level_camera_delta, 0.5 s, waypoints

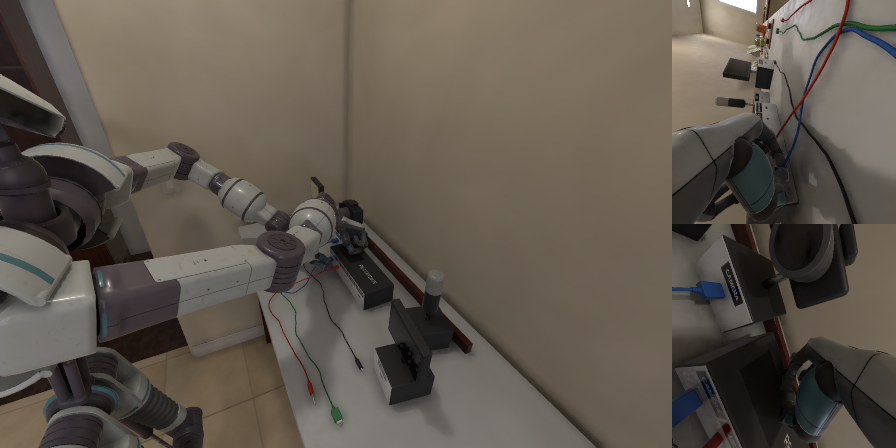R 90 719 972, 31 81 -50, 77 9 63, 0, tips 22 52 130, 31 65 131, 9 55 78. L -46 773 990, 64 70 32, -49 6 87, 0, tips 25 -47 131, 29 -67 133, 9 -54 90. Base. Camera 805, 0 51 86, 100 1 0

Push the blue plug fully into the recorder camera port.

R505506496497501501500t503508495i500497498m500500505 L510500504500500500501t500496499i499504500m500500492 B500500500
